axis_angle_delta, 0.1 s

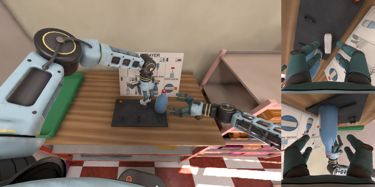R 504 -103 131, 30 89 -35, -95 32 0, 92, tips 19 -54 131, 19 54 131, -19 54 131, -19 -54 131. L 531 74 126, 0 0 -100, 80 60 0, 40, tips 19 28 131, 19 -28 131, -19 -28 131, -19 28 131. Head 12 50. Camera 130 15 627, 63 13 -77, 21 -98 0

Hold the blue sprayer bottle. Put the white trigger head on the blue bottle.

right position: 0.2 0.7 -0.4; rotation: 0.34 -0.94 0.00 0.5; gripper: 8.5; thumb: 0.0 0.4 0.0; index: 0.0 -0.4 0.0; middle: 0.0 -0.4 0.0; ring: 0.0 0.4 0.0
left position: 0.0 0.0 -0.7; rotation: 0.10 0.12 -0.99 0.5; gripper: 4.0; thumb: 0.0 0.1 -0.1; index: 0.0 0.0 0.1; middle: 0.0 -0.1 0.0; ring: 0.0 0.0 0.1
